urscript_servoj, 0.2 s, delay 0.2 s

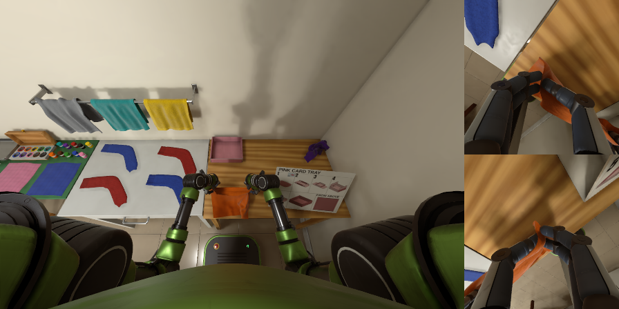R joints -12 -14 107 25 -61 135, 416 -112 152, 2 -2 -100, -65 -76 0, 0, tips 0 -5 142, 12 7 144, -12 6 145. L joints -10 -14 107 29 -64 129, 417 115 153, 3 2 -100, 58 -81 0, 0, tips 0 9 143, 12 -7 144, -12 -8 145. Torso joints 807. Base. Head 0 57. Camera 102 0 1020, 54 0 -84, 0 -100 0
servoj([-0.2056, -0.2422, 1.8618, 0.4433, -1.0687, 2.3617]) # right
rq_move(255) # right
set_thumb([0.000, -0.005, 0.142]) # right
set_index([0.012, 0.007, 0.144]) # right
set_middle([-0.012, 0.006, 0.145]) # right
servoj([-0.1795, -0.2361, 1.8609, 0.5007, -1.1146, 2.2541]) # left
rq_move(255) # left
set_thumb([0.000, 0.009, 0.143]) # left
set_index([0.012, -0.007, 0.144]) # left
set_middle([-0.012, -0.008, 0.145]) # left
set_torso([0.807])
set_base([0.000, 0.000, 0.0000])
set_head([-0.0008, 1.0017])

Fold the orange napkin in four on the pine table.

servoj([-0.1620, -0.1083, 1.6856, 0.4874, -1.0623, 2.3026]) # right
set_thumb([0.000, 0.008, 0.135]) # right
set_index([0.012, -0.004, 0.139]) # right
set_middle([-0.012, -0.004, 0.139]) # right
servoj([-0.1420, -0.1005, 1.6788, 0.5358, -1.1061, 2.2003]) # left
set_thumb([0.000, -0.006, 0.135]) # left
set_index([0.012, 0.003, 0.139]) # left
set_middle([-0.012, 0.003, 0.139]) # left
